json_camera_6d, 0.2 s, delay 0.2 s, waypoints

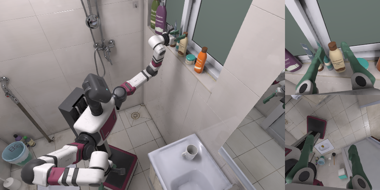R -168 395 811, 0 66 75, -37 70 -62, 100. L 245 -397 1106, 82 -39 43, 57 63 -53, 48. Camera 2016, 0 -66 -75
{"right": {"position": [-0.168, 0.395, 0.811], "rotation": [0.930, 0.273, -0.246, -0.367, 0.697, -0.616], "gripper": 0.100}, "left": {"position": [0.245, -0.397, 1.106], "rotation": [0.064, -0.675, -0.735, 0.573, 0.628, -0.527], "gripper": 0.048}}

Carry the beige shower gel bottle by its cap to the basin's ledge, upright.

{"right": {"position": [-0.168, 0.396, 0.810], "rotation": [0.930, 0.273, -0.246, -0.367, 0.697, -0.616], "gripper": 0.100}, "left": {"position": [0.244, -0.399, 1.111], "rotation": [0.070, -0.700, -0.710, 0.586, 0.605, -0.539], "gripper": 0.048}}
